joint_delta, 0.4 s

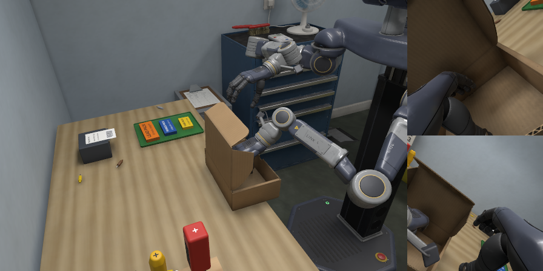R joints 51 94 -71 129 43 -82 74, 482 -129 1021, 46 6 -89, 88 6 46, 75, tips 15 2 124, 21 92 125, 4 92 125, -12 92 122, -27 94 107. L joints 15 58 -71 93 15 -82 58, 566 3 835, 19 -1 -98, -98 8 -19, 88, tips 15 5 124, 21 -98 126, 4 -98 126, -12 -99 122, -27 -98 106. Torso joints 461. Base. Camera 895 700 1480, -25 -80 -54, -94 33 -6

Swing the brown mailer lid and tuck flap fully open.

R586509541426704479348499t500500500i500500500m500500500r500500500l500500500 L457532524389500546505500t500500500i500500500m500501500r500500500l500498499 T502
